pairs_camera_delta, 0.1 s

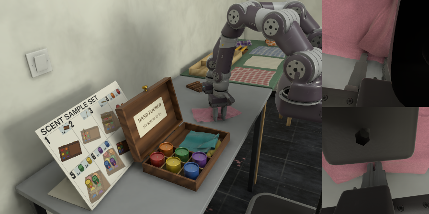R 265 -14 1371, 6 90 43, -97 16 -19, 3. L 281 53 1278, 6 88 46, 99 -13 11, 30. Base. Camera 650, -6 -89 -45

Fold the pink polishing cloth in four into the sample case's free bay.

R: position x=+0 y=+0 z=+0 rotation rx=-0.1 ry=+0.0 rz=+0.0 grip=-1 | L: position x=+1 y=+3 z=+1 rotation rx=+0.1 ry=+0.0 rz=+0.0 | base forward=+0 left=+0 turn_left=+0.0
